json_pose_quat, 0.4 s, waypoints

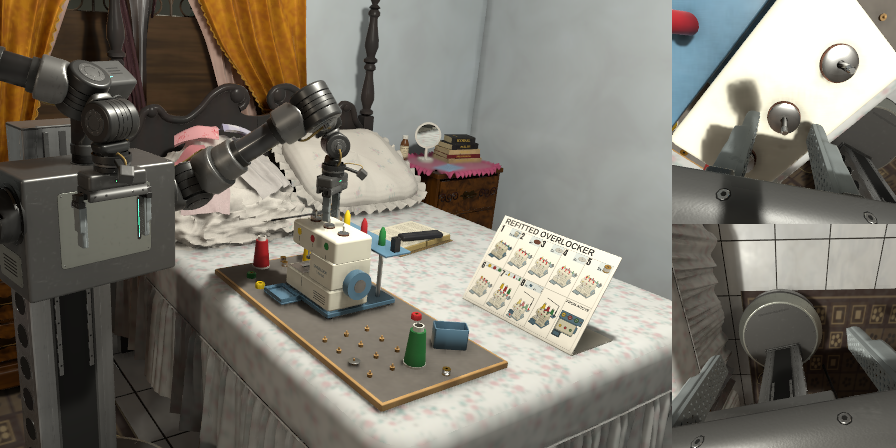R 371 -109 1118, 0 0 -100, 0 -100 0, 110. L 190 661 972, 0 0 -100, 31 -95 0, 44. Base. Camera 1430 -672 1529, -64 70 -30, 72 69 7
{"right": {"position": [0.371, -0.109, 1.118], "rotation": [0.000, 1.000, 0.000, 0.000], "gripper": 0.110}, "left": {"position": [0.190, 0.661, 0.972], "rotation": [0.002, 0.988, 0.155, 0.001], "gripper": 0.044}, "base": [0.000, 0.000, 0.000]}

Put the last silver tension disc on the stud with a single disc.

{"right": {"position": [0.371, -0.110, 1.119]}, "left": {"position": [0.232, 0.631, 1.022], "rotation": [0.002, 0.988, 0.155, 0.002]}}
